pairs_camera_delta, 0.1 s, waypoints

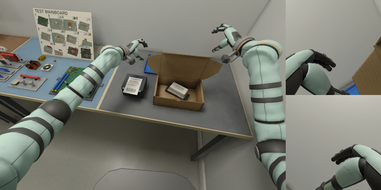R 304 -227 551, -19 -8 98, -3 -100 -9, 64, tips 13 3 107, 17 79 106, 3 81 105. L 4 -218 667, 59 17 79, -24 97 -3, 59, tips 12 -4 105, 18 -75 105, 4 -75 105. Base. Camera 607, -1 -60 -80

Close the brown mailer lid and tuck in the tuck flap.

R: position x=+27 y=+6 z=+10 rotation rx=-0.7 ry=-1.2 rz=-0.2 grip=+5 thumb thumb_x=-1 thumb_y=-5 thumb_z=-2 index index_x=+1 index_y=+1 index_z=-1 middle middle_x=+0 middle_y=-2 middle_z=+0 | L: position x=-2 y=-5 z=+11 rotation rx=+3.0 ry=-3.3 rz=-0.2 grip=-1 thumb thumb_x=+0 thumb_y=+0 thumb_z=+0 index index_x=+0 index_y=+0 index_z=+0 middle middle_x=+0 middle_y=+1 middle_z=+0 | base forward=+0 left=+0 turn_left=+0.0
